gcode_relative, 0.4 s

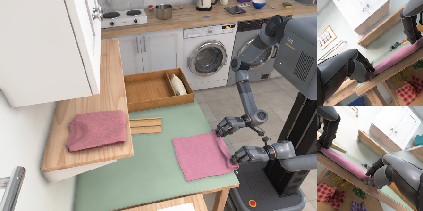R 401 -4 842, 75 4 -67, 67 1 75, 4, tips 17 35 125, 24 56 126, 6 55 126, -13 42 57. L 397 162 843, 75 -2 -66, -66 -2 -75, 0, tips 16 -37 124, 24 -53 126, 6 -54 126, -13 -41 57. Base. Camera 803 715 1699, -10 -76 -64, -98 17 -5

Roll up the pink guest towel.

T1 G91 G1 X4.5 Y-0.4 Z6.3 A-0.4 B13.1 C-0.1 S0.0
T1 M100 (ring) -0.1 1.0 -0.9
T2 G91 G1 X4.3 Y1.0 Z5.9 A-0.3 B13.3 C0.2 S0.0
T2 M100 (ring) -0.1 -0.8 -1.0
